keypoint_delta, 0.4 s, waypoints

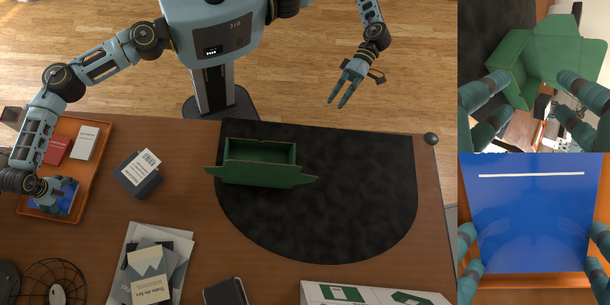R -572 948 187, 0 100 0, 18 0 98, 94, tips 19 -56 132, 19 55 132, -19 55 131, -19 -55 132. L 325 789 459, -52 38 -76, -21 -93 -31, 39, tips 19 28 131, 19 -28 131, -19 -28 131, -19 28 131. Base. Camera 980, -2 94 34, 100 2 0

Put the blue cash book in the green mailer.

R528414498504501514497501485t500514502i500478502m500478502r500522502 L500500500501500500501500500t500500499i500500500m500500500r500500500 B500500500
